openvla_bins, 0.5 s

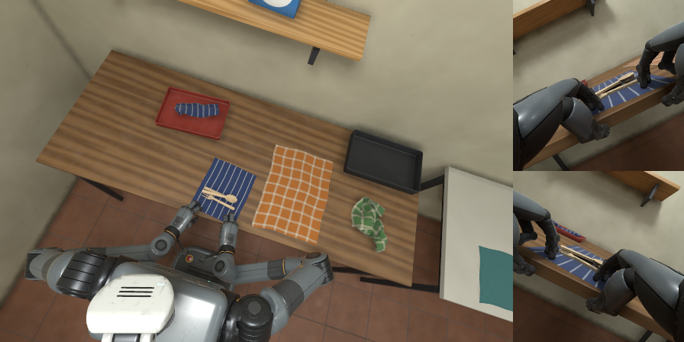R -139 225 1124, -19 -23 95, 32 -93 -16, 39, tips 17 18 123, 25 68 125, 6 79 125, -13 40 66. L -259 187 1124, 30 -5 95, -31 94 15, 35, tips 17 -22 123, 25 -67 124, 6 -80 125, -13 -41 66. Base. Camera 1146, 11 -33 -94

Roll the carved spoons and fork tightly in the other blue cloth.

126 134 126 156 136 128 55 128 130 128 128 125 128 128 125 128 128 128 125 126 134 126 157 137 128 50 128 126 128 127 131 128 128 130 128 128 128 125 128 128 128
